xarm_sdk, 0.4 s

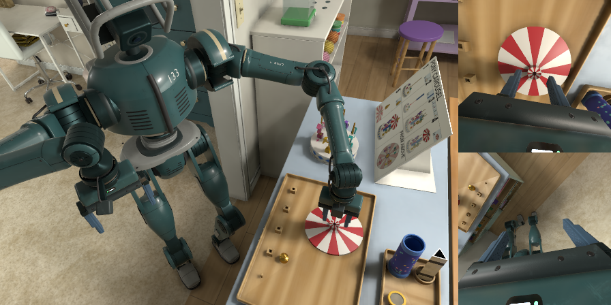R 365 -201 373, 0 0 -100, 0 -100 0, 110. L 526 311 65, 0 0 -100, 84 55 0, 52. Base. Camera 850 -165 940, -63 30 -72, 53 84 -11
right.set_servo_cartesian([365.1, -200.5, 373.3, -180.0, 0.0, 0.0])
right.set_gripper_position(850)
left.set_servo_cartesian([526.1, 310.8, 65.3, -179.9, 0.1, 123.3])
left.set_gripper_position(404)
base.move(0.0, 0.0, 0.0)

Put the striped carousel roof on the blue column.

left.set_servo_cartesian([525.2, 310.5, 45.8, -179.8, 0.1, 123.3])
base.move(-0.3, 0.1, 0.0)
